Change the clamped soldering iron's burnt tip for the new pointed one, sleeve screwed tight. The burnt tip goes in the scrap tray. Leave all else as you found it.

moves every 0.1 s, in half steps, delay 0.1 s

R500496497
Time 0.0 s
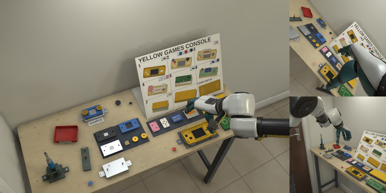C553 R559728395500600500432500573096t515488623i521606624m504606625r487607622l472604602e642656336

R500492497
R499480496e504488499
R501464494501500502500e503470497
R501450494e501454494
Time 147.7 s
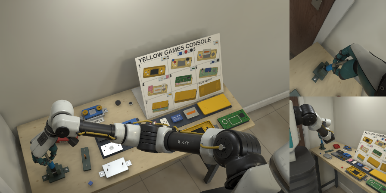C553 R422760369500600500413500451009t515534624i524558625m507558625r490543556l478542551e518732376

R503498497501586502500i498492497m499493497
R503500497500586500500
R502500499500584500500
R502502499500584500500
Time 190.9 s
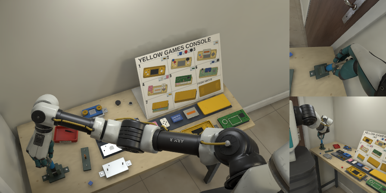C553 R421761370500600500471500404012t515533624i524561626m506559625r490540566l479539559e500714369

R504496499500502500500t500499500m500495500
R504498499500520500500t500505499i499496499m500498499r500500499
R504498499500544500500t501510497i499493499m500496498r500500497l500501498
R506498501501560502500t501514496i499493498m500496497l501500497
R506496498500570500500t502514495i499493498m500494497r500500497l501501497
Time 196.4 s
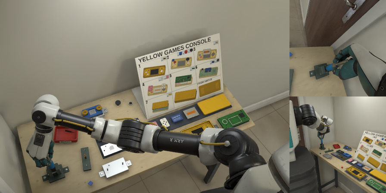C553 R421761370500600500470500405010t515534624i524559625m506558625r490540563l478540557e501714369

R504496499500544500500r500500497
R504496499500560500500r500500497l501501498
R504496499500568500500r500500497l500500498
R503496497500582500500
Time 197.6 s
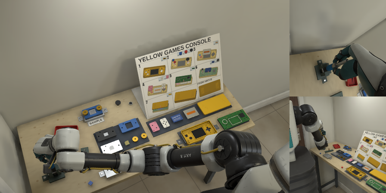C553 R422761369500600499415500553008t514534624i524558625m506557625r490542556l478542551e518741355

R502498496502608499500
R502496496502574499500
hold
hold
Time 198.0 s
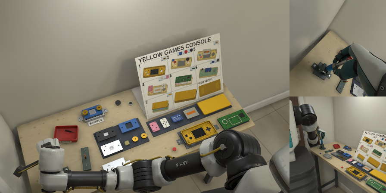C553 R422761369499600500453499588008t514534624i524557625m506557625r489542556l478542551e511736344

Rt503514495i498492497m500494497r500501500
Rt503511497i498493498m501495498
Rt502506498i499496499m500497499
R502498496500496500500t500501500i500499500m500499500r500499500
R500498497500474500500t500498500i500501500m499502500
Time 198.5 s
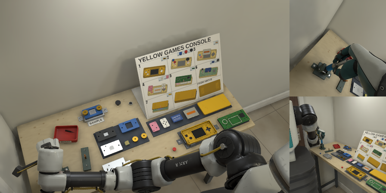C553 R422761369500600500453500588009t514534624i524558626m506558625r490543556l478542551e511736344

R502498499499434498500t500496500i500504500m500504500
R503498500500404500500t500493500i500508500m500509500r500499502l500499501
R503496500498392501500t501493500i500509499m501510499r500499504l500499503
R504496499498390501500t501497501i500505500m501506500l501498504
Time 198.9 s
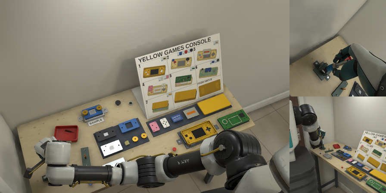C553 R421761369500600500418500557021t514528624i524564626m505564625r490541557l478541551e518741355

R503494500498388501500m501502500r500499506l501499505
R503494500500388500500l501500503
R503494500498392501500m500499500r500500504l500500502
R502494499498394501500r500500502l500500502
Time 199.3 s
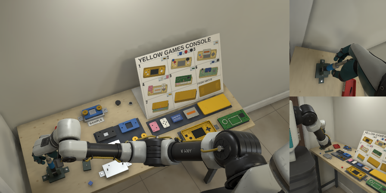C553 R422761369501600501402501483026t514527625i524567626m507568625r490540564l478540557e520736372

R501494502498398501500r500500502
R500492500498402501500l500500502
R503494500497414500500l501500501
R502494499497426500500l501500501
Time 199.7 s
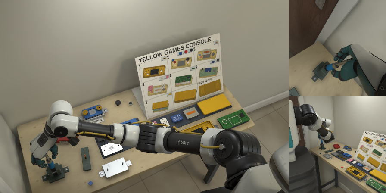C553 R421761370500600501435501424026t514527625i524567626m506567625r490540566l478539559e510724374

R502494499500434500500
R503494497500452500500
R506494498500476500500
R506496498
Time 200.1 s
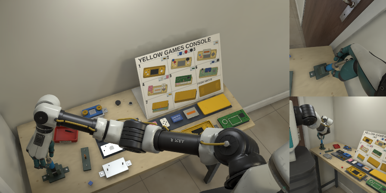C553 R421761370500600500470500405026t514527625i524567626m506567625r490540566l479539559e500714369

hold
hold
Rt501506500i500494500m500495500
hold
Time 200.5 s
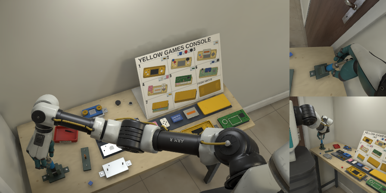C553 R421761370500600500471500404026t515527625i524567626m506567625r490540566l479539559e500714369

Rt500506500i500494500m500495500
Rt500505500i500494500m500495500
Rt500503500i500494500m500495500
Rt500500499i499498499m500495500
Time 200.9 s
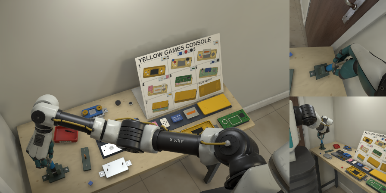C553 R421761370500600500471500404012t515533625i524560626m506560625r490540566l479539559e500714369

R504496499500508500500m500495500
R504496499501530502500t500508498i499495499m500498499
R504496502501552502500t501516496i499491498m500497498r500500497l500500498
R506496501500562500500t502521494i498488497m499494496
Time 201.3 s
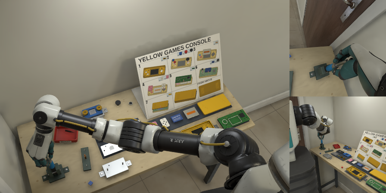C553 R421761369500600500458500409010t515533624i524559626m507558626r490540566l479539559e506721372

R504496499500574500500t503521493i497488496m499492496r500500497l501500497
R502496496500586500500t504519493m499490495r500500497
R502498496500596500500t505517495i497489496m500491496l501501498
R502498496498602501500t506515495i498490496m500492496r500500497l500500498
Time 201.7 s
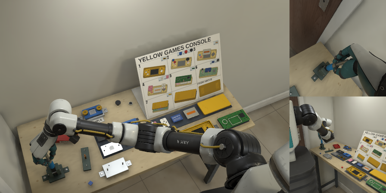C553 R422761369501600500417501444008t512536624i524558626m506559625r490540562l479540556e518732375

R503498497500606500500t508514495l500500498
R503498497500610500500t510516494r500501497l500500498
R502498496502614499500t512518494i497490496m499491496l500501498
R502498496502614499500t512519494r500501498l500501498
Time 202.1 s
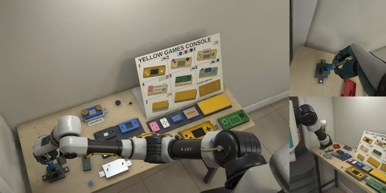C553 R422761369500600499401500514007t510536624i525556625m506559625r490541559l479540553e521740363

R502498499502614499500t512519494m499489495r500501498
R503498500502614499500t513519494l500501499
R503496500502598499500t515519493i497493497r500501499l500501499
R503496500500482500500t518518494i497494498m500487494r499501499
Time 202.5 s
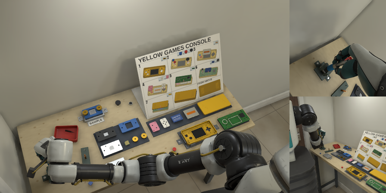C553 R421761369500600499439501579004t506538623i525554625m506560626r490542557l478541552e512737346

hold
Ri497490497m500491496r500501499
Ri497487495m500494497
hold
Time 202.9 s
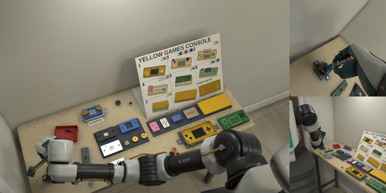C553 R422761370500600499427501568006t511536624i525558626m506555624r490543556l478542551e516740351

R499496496
hold
Ri496486494
hold
Rt512516494i496488495m499495497
R501496494t505507498i498495498m500498499
R499496493503498500500t500499500i500501500m500501500
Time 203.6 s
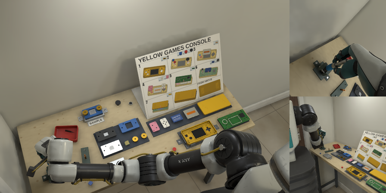C553 R422761370500600499427501568006t511536624i525558626m506555624r490543556l478542551e516740351

R499496493503492500500t501497500i501503500m501503500
R501496494501484502500t501495500i500505500m500505500
R501496494500460500500t504490500i500511499m500511500r500499504l500499503
R502496496500434500500t504491500i499508500m500512501
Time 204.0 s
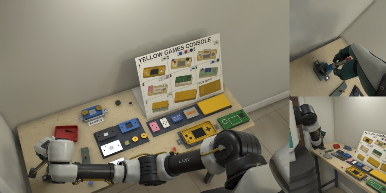C553 R421761369500600500418500558018t511530624i525564626m506562624r490542557l478542552e517741353

R504496499500418500500t503496500i499504500m500509501r500498507l501498506
R504496502498414501500m500502501l500499503
R504496502498414501500i499499500m500498501r500500503l500500503
R504496499498416501500m500497500r500500502l500500502
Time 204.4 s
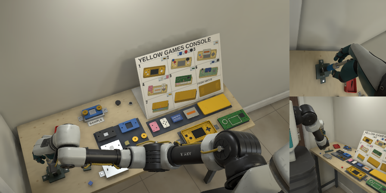C553 R422761369501600500400501504028t514526624i524568626m506569625r490541563l478540557e521739367

R503494497498440501500r500500502
hold
Rr500500502l501500501
hold
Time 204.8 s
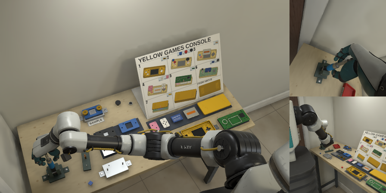C553 R422761369500600500402500478027t514526624i524568626m506567625r490541565l478540558e521736372

Rl500499501
Rt501504501i500494500m500495500l500499501
hold
Rt501504500i500494500m500495500
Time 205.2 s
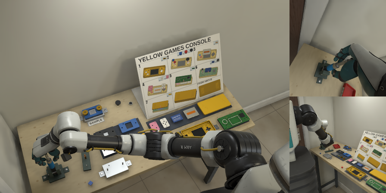C553 R422761369500600500402500478020t515528625i524563626m506564625r490541566l479539560e521736372

Rt500505500i500494500m500495500
Rt500505500i500494500m500495500
Rt500505500i500493500m501500500
Rt500503499i500496499m500498499
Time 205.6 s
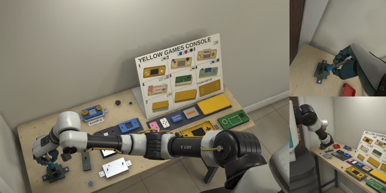C553 R422761369500600500402500478012t515532625i524558627m506560626r490541566l479539560e521736372

Rt501514495i498492497m500493497r500500498l500501498
Rt502522491i497489495m499488495r500500497l501500497
Ri497488495l501500497
Rt502521492m499488495r500500497l501501497
Rr500500497l501500497
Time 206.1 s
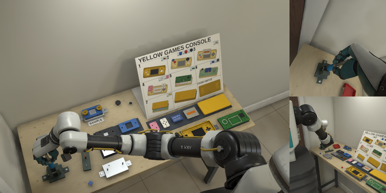C553 R422761369500600500402500478008t515535624i524557626m506560625r490540563l479539557e521737372

R503494500500508500500l500500498
R503494500500530500500t502523491i498487495m499487494r500500497l500500498
R502494499500548500500t502526489i497486494m499486493l500500498
R502494499503558500500t503526489r499500497l500501498
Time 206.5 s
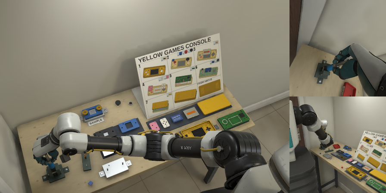C553 R422761369500600499400500491008t515535624i525556625m505559625r491540560l479540554e522738369

R502494499503560500500t503520492i497489496m501489495r499501497l500501498
R502494499500560500500
R502494499500560500500t506521492l500501499
R502496499502560499500t508523491i497490496m499487494r500501499
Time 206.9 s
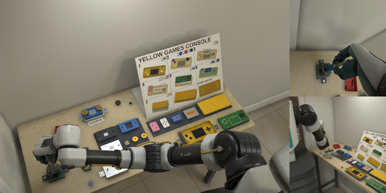C553 R422761369500600499405500532007t511535623i524555625m507560625r490541557l479541552e520741359

R503494500502560499500t510526489i497489495m498485492
R503494500503560500500t512528488i497489495m498483491r500502499
R504494502503554500500t514528488m499482491
R504494502500540500500t515528488
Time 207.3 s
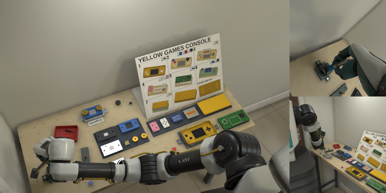C553 R421761369500600500426500567004t507537623i524552624m504560625r490543556l478541551e515740349

R503494503500528500500t516527488i496490495
R503494503500522500500t518526488m501482491
R503496500500500500500
Rt520527488m501484492
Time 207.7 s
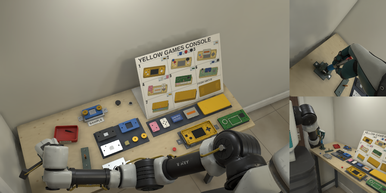C553 R421761368500600500440500580002t506538622i524551624m505560625r490543556l478541551e514739347

R503496500
Rt520526488i496489495
hold
R502496499500500500500t520526487i495487494m499482491
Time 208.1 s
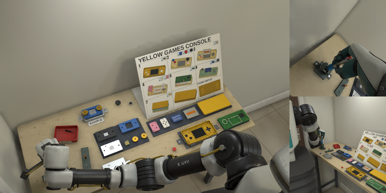C553 R422761368500600500437500578003t509539623i525553624m506561626r490543556l478541551e514739347

hold
Rt511525488
Rt493516492i497488495m502483493
Rm503485493
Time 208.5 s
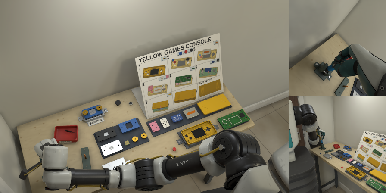C553 R421761368500600500437500578000t527548619i523552624m503558625r490543556l478541551e514739347

hold
Rt494514493i497485493m501484492
hold
Rt495513493
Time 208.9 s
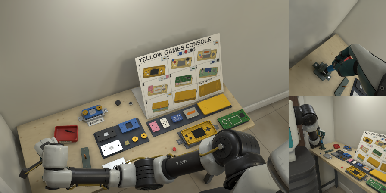C553 R421761369499600500437499578000t526550619i522554625m507558626r490543556l478541551e514739347

Rt494506497i499491496m499490494r500499501l500500501
Rt491488503i502506500m499503498r500498504l501499503
Rt490472505i502515500m500515499r500499506l501498507
Rt489467506i501516500m500517500r500498508l500499504
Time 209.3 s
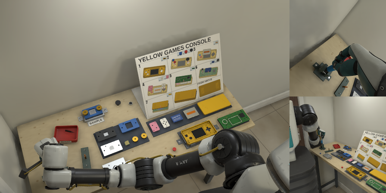C553 R421761369499600500437499578000t525551618i523558625m506561625r490541559l479541553e514739347

Rt487461506i501515501m500514501
Rt492478501i500508500m500505500l500500502
Rt499496500i500504500r500500502
Rt501504500m500499500
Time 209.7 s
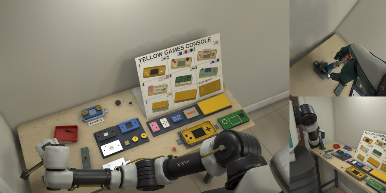C553 R422761368500600500437500578047t513513624i524574625m506576625r490540565l478540558e514739347

Rt502505500l500500501
hold
hold
hold
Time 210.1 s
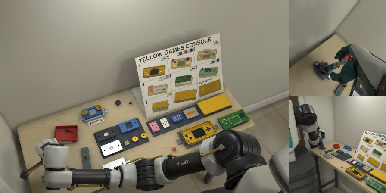C553 R422761368500600500437500578042t515518624i524575625m506575625r490540566l478540559e514739347

Rt500496500i500504500m500504500
Rt500493500i500508500m500508500
hold
Rt500496500
Rm500501500
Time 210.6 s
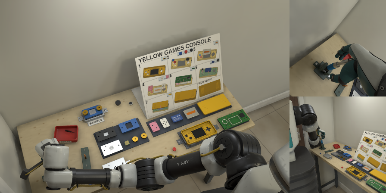C553 R422761368500600500437500577056t515512624i524582625m506583625r490540566l478540559e514739347

hold
hold
R503486503
R502470506
R502442506
